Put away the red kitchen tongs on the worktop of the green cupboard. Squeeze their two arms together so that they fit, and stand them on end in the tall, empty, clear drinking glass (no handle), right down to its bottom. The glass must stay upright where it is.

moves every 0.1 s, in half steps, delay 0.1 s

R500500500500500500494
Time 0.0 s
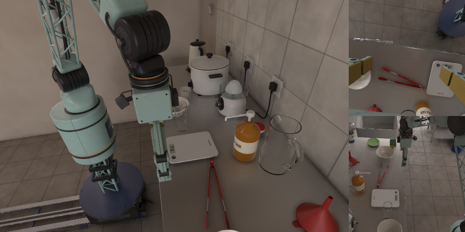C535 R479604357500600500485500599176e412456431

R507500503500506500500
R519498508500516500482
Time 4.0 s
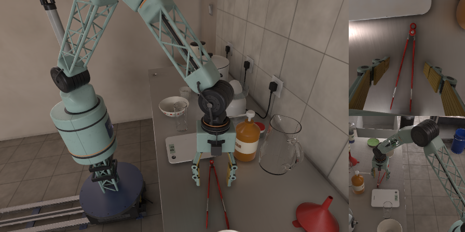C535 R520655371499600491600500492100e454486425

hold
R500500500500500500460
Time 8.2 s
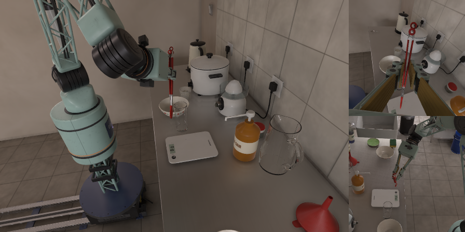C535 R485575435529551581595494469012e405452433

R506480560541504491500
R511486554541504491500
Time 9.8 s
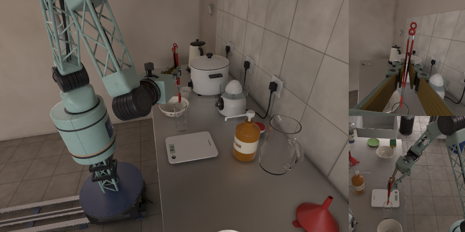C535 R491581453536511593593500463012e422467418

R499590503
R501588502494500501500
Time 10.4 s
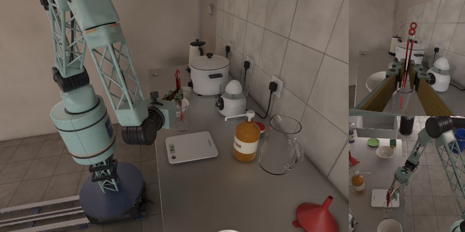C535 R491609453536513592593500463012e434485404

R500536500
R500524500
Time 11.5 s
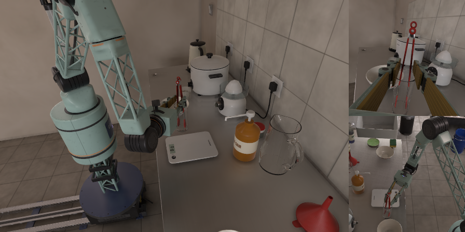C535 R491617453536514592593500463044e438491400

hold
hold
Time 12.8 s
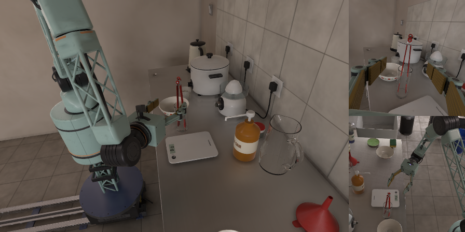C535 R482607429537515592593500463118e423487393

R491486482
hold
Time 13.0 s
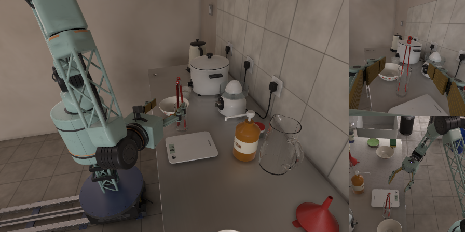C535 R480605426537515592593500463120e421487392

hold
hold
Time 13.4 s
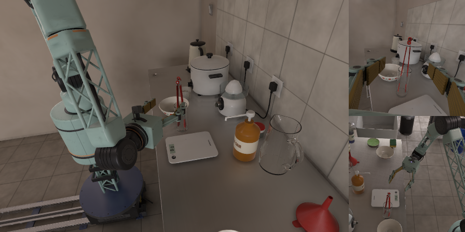C535 R480605426537514592593500463120e421487392

hold
hold
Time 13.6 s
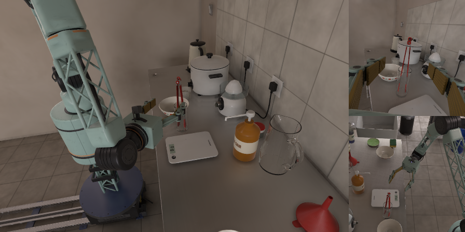C535 R480605426537514592593500463120e421487392

hold
hold
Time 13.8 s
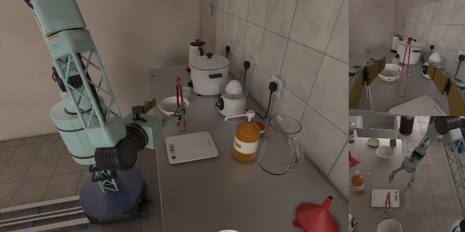C535 R480605426537514592593500463120e421487392

hold
hold
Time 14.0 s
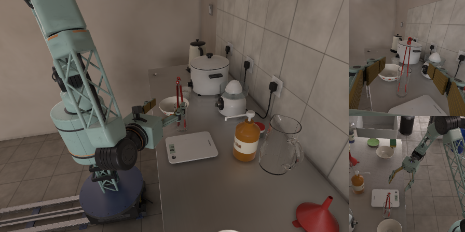C535 R480605426537514592593500463120e421487392

done
